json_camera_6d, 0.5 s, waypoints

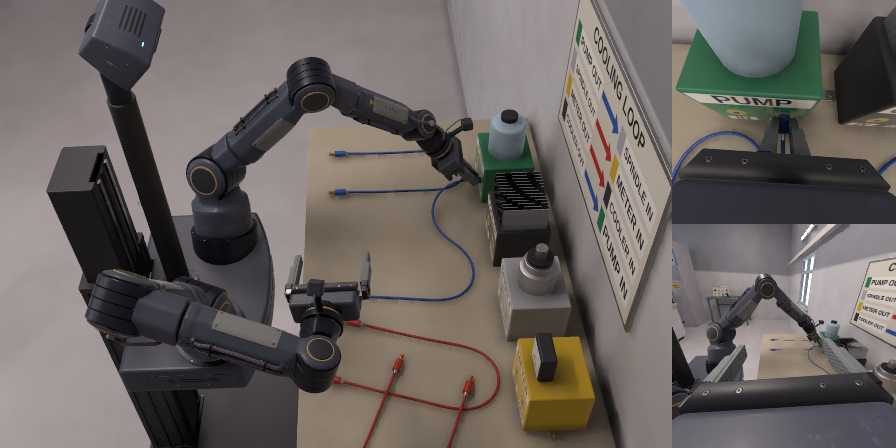R -7 65 1355, 11 -67 73, 98 -7 -21, 110. L 340 -115 1929, 68 51 53, -2 73 -68, 14. Base. Camera 1386, -6 -69 -72
{"right": {"position": [-0.007, 0.065, 1.355], "rotation": [-0.188, -0.739, -0.647, 0.976, -0.069, -0.205], "gripper": 0.110}, "left": {"position": [0.340, -0.115, 1.929], "rotation": [0.736, -0.450, -0.506, -0.020, 0.733, -0.680], "gripper": 0.014}, "base": [0.000, 0.000, 0.000]}

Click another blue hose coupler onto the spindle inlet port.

{"right": {"position": [-0.007, 0.065, 1.355], "rotation": [-0.190, -0.739, -0.647, 0.976, -0.070, -0.206], "gripper": 0.070}, "left": {"position": [0.337, -0.116, 1.928], "rotation": [0.733, -0.452, -0.508, -0.021, 0.732, -0.681], "gripper": 0.032}, "base": [-0.001, 0.000, 0.001]}
